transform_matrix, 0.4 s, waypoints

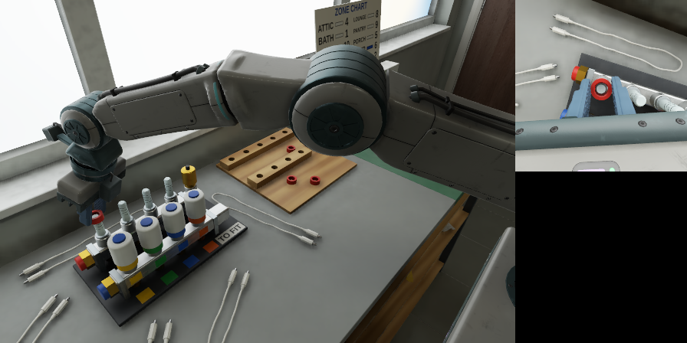R 742 391 143, 32 15 -93, 41 -91 0, 27. Base. Camera 189 502 571, 58 -58 -58, -71 -70 0
matrix: 0.853 0.409 0.324 0.742 0.381 -0.912 0.148 0.391 0.357 -0.003 -0.934 0.143; gripper: 0.027
base: 0.000 0.000 0.000

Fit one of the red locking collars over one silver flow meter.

matrix: 0.853 0.409 0.325 0.743 0.381 -0.913 0.149 0.392 0.357 -0.003 -0.934 0.108; gripper: 0.024
